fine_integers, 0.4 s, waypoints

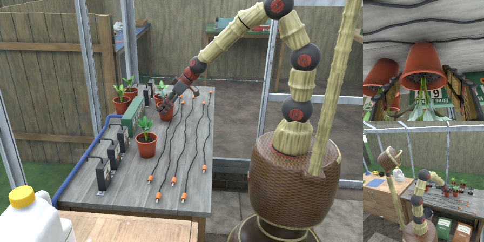R 635 -116 69, 60 -4 -80, 7 100 0, 82. Base. Camera 343 1241 691, 13 -88 -45, -99 -15 0
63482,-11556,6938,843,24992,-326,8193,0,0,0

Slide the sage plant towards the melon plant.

64163,-11770,6413,817,24975,-362,7929,-12,-14,-3
